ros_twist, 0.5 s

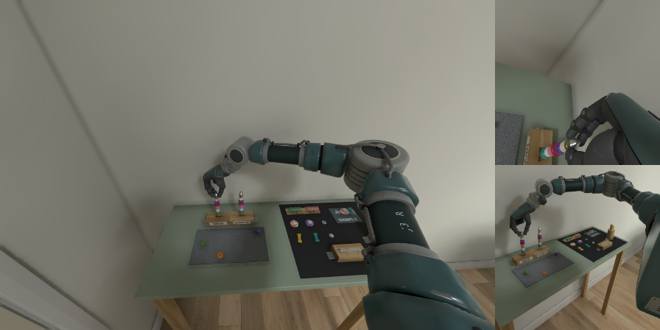R 616 -107 154, 0 -1 -100, 72 70 -1, 8, tips 14 35 124, 24 58 126, 6 57 125, -10 41 57, -21 41 52. Base. Camera 137 -38 573, 79 -32 -53, -38 -93 0

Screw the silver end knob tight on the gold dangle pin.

twist: {linear: {x: 0.000, y: 0.003, z: 0.000}, angular: {x: -0.01, y: -0.01, z: -1.50}}
gripper: {position: 0.000}
thumb: {thumb_x: 0.003, thumb_y: 0.005, thumb_z: -0.001}
index: {index_x: 0.001, index_y: -0.002, index_z: 0.000}
middle: {middle_x: 0.000, middle_y: 0.000, middle_z: 0.000}
ring: {ring_x: -0.002, ring_y: 0.001, ring_z: -0.002}
little: {little_x: 0.000, little_y: 0.000, little_z: 0.000}
cmd_vel: {linear: {x: 0.000, y: 0.000}, angular: {z: 0.000}}
